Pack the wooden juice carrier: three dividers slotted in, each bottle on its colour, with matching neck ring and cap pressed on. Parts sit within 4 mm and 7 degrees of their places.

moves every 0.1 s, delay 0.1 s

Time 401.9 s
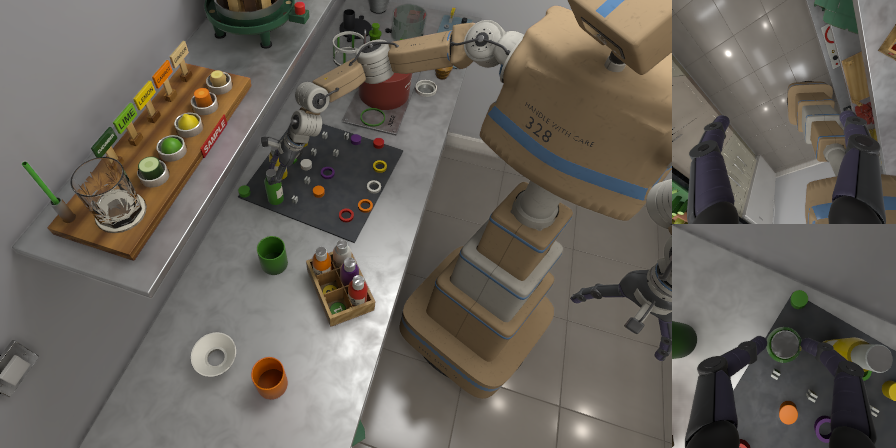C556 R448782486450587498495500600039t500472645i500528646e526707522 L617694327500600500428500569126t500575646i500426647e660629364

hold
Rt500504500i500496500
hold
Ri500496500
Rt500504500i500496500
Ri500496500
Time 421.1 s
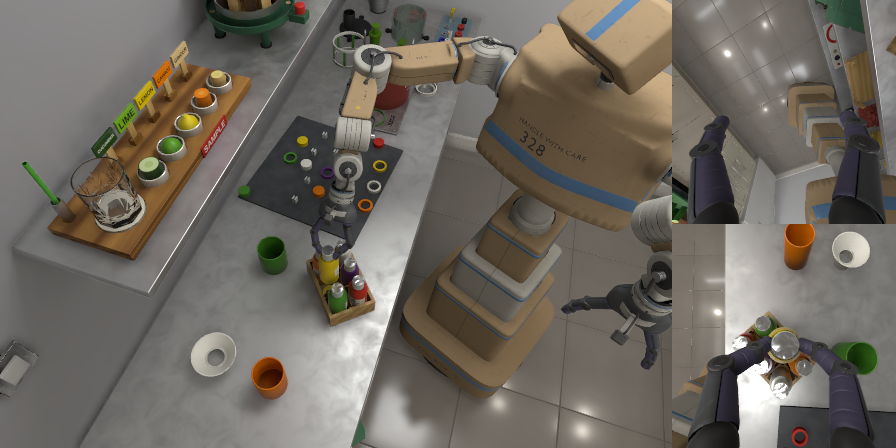C556 R492762402480587454408500540024t500481646i500521646e519688486 L617705327500600500428500569126t500575646i500426647e661640364

R502533501
R502530501
R502528502
R502524501
R502516501
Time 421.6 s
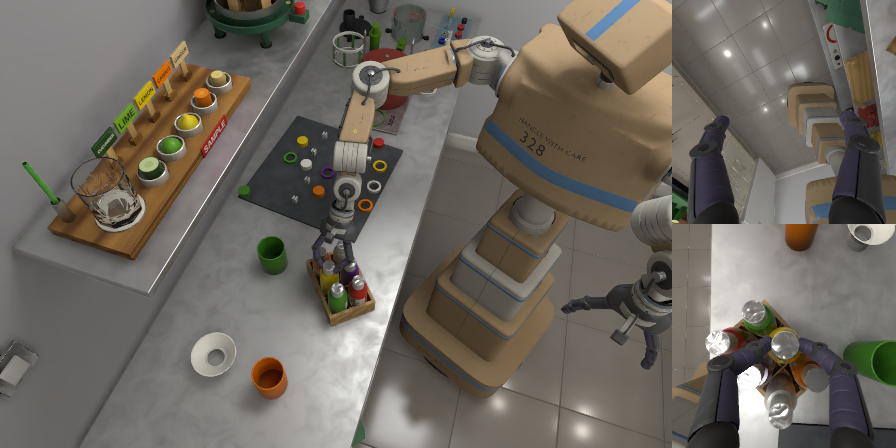C556 R492779402480587454408499540024t500481646i500521646e520698484 L617705327500600500428500569126t500575646i500426647e661640364

R502509501
R502503501
R502500501
hold
hold
Rt500512495i500481493
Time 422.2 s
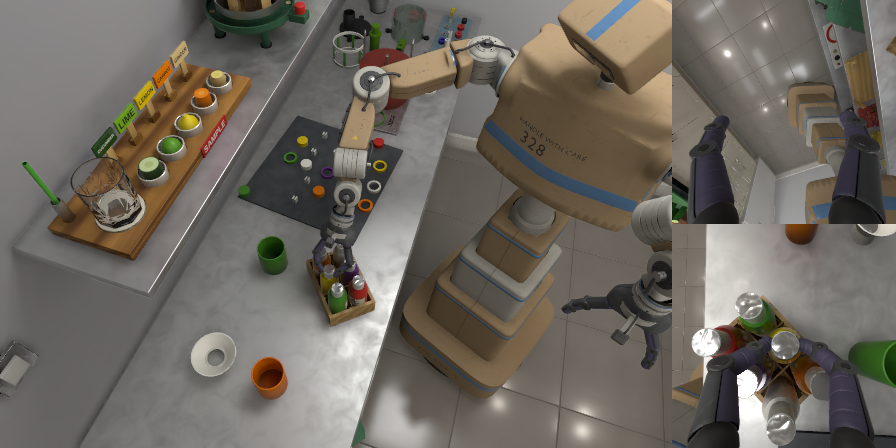C556 R492782402479586454408499540024t500481646i500521646e520700484 L617705327500600500428500569126t500575646i500426647e661640364

Rt500499500i500499500
Rt500498500i500502500
Rt500496500i500504500
hold
hold
Rt500498500
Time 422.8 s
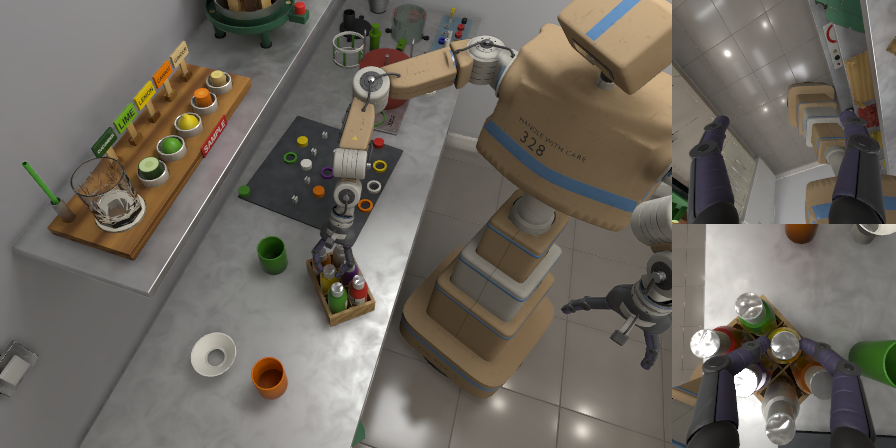C556 R492783402480586454408499540033t500476646i500525646e520700484 L617706327500600500428500569126t500575646i500426647e660641364

hold
R501494500t500496500i500503500
R501487500
R503478504500501500500t500490500i500510500
R506469510501503500500
R509471521502506499500
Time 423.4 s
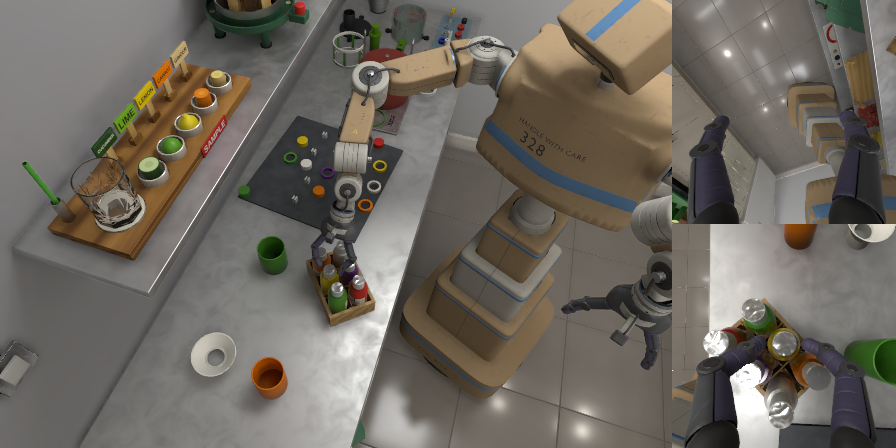C556 R493774404479587455409499542050t500466646i500533646e519695487 L617705327500600500428500569126t500575646i500426647e661640364

R514480533502509499500
R517495542502512498500
R518507546503514498500
R519516548503514498500
R519521548503514498500
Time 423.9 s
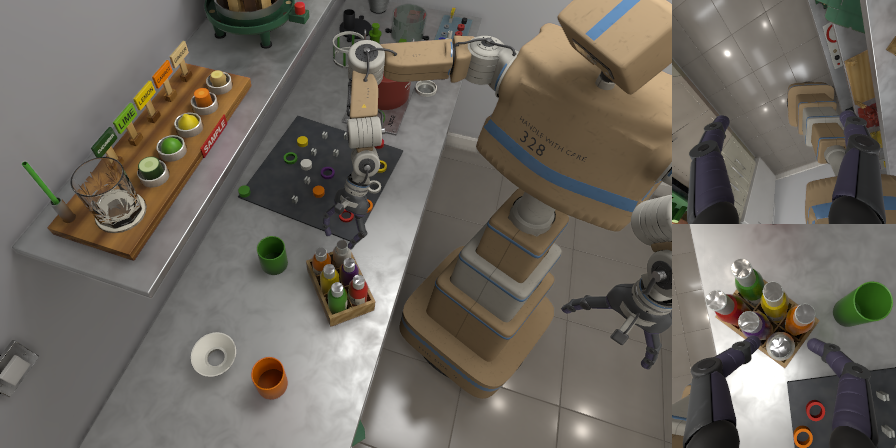C556 R501774426472589464421500561055t500464646i500536646e518694503 L617705327500600500428500569126t500575646i500426647e660641364

R519523547503513497500
R519524546503513497500e502507520
R519525545503513498500
R518526545503513498500
R517526545502513497500
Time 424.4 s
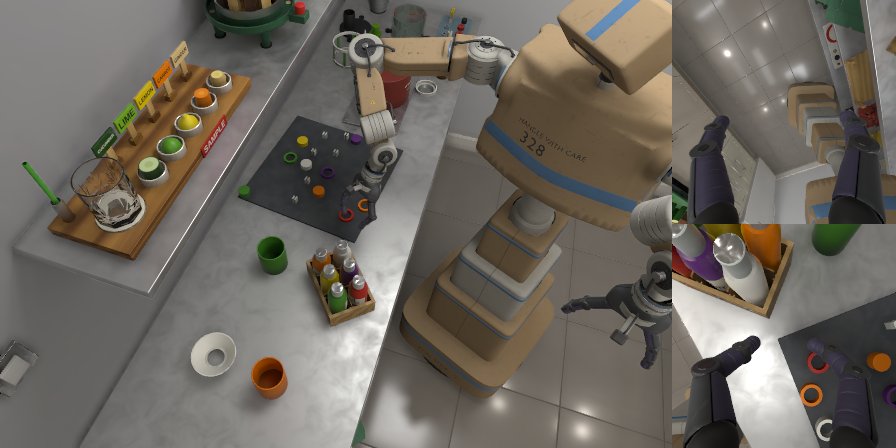C556 R511788452468592476438499579055t500464646i500536646e519699516 L617705327500600500428500569126t500575646i500426647e660641364

R518526546502513497500
R518525545502513497500
R518524542502512498500
R514519534501509498500
R510513525501507498500
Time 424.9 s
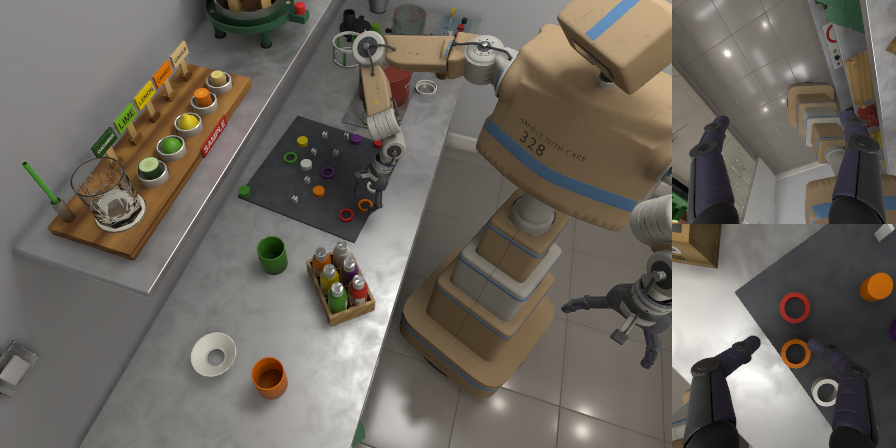C556 R519801475468594485457500590055t500464646i500536646e524704529 L617705327500600500428500569126t500575646i500426647e660641364

R506507514500504499500
R504502505
hold
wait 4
R500498500
hold
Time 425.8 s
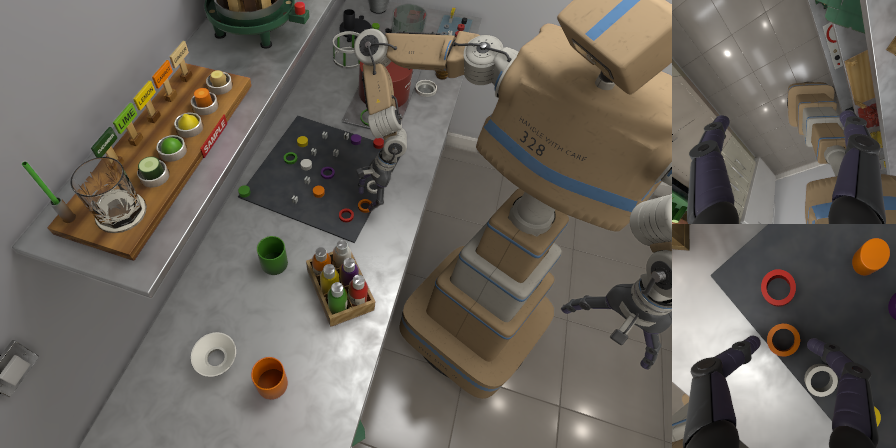C556 R521804478469594486460500592055t500464646i500536646e525704531 L617706327500600500428500569126t500575646i500426647e660641364

R501499500
hold
hold
R502505500
R502512500
R501513500
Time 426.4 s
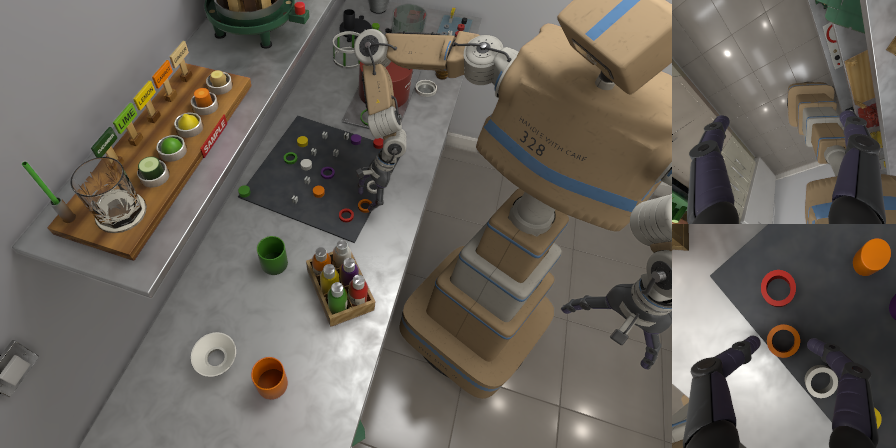C556 R521806478469594486460500592055t500464646i500536646e525706530 L617706327500600500428500569126t500575646i500426647e660641364

R501511500500500501500
R501506500
R501502501
hold
R502499500
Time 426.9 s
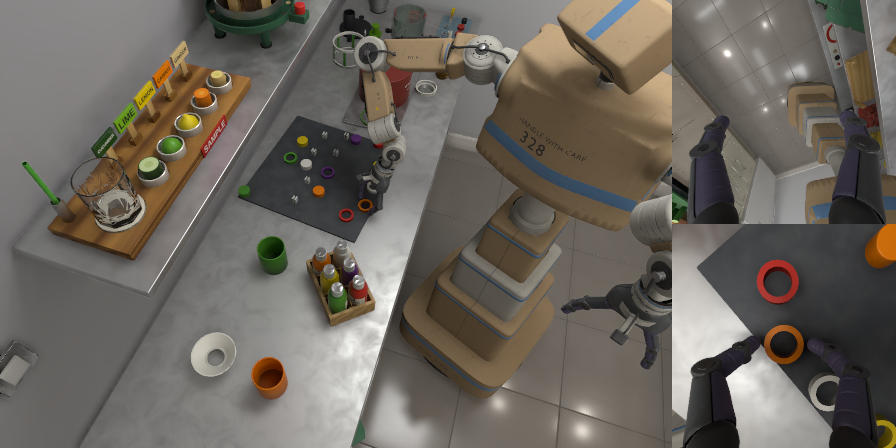C556 R520810478468594487460500592055t500464646i500535646e525708529 L617706327500600500428500569126t500575646i500426647e660641364

Rt500505500i500496500
hold
Rt500505500
Rt500505500i500496500
Rt500505500i500496500
Rt500505500i500496500
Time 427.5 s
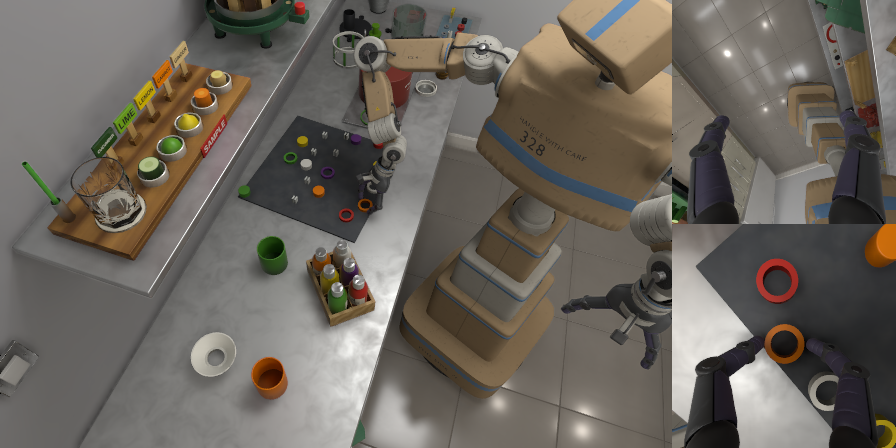C556 R520810478468594487460499592048t500470646i500534646e525708529 L617705327500600500428500569126t500575646i500426647e660641364

Rt500505500i500501500
Rt500501500i500500501
Rt500509497i500485497
Rt500518494i500471492
R501498501t500525490i500462486
